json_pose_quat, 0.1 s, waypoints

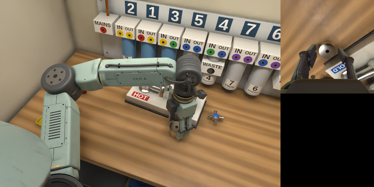R 638 -163 47, 0 0 -100, 72 69 0, 66. Camera 154 -195 689, 65 23 -72, 34 -94 1
{"arm": {"position": [0.638, -0.163, 0.047], "rotation": [0.001, 0.394, 0.919, -0.002], "gripper": 0.066}}

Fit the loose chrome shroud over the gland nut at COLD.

{"arm": {"position": [0.637, -0.163, 0.031]}}
